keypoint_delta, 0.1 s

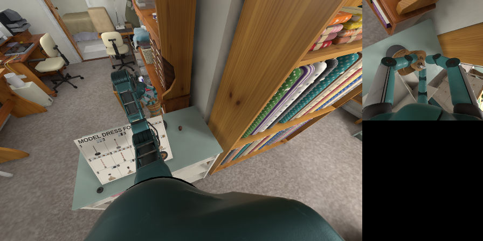R -164 477 537, 53 79 32, 76 -27 -59, 23, tips 0 -21 151, 14 8 149, -19 11 152. Base. Head -24 52. Camera 1543, 0 79 61, 100 0 0

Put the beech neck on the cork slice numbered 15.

R500500500511496491488504509t500504498i501500500m506497498 B500500500
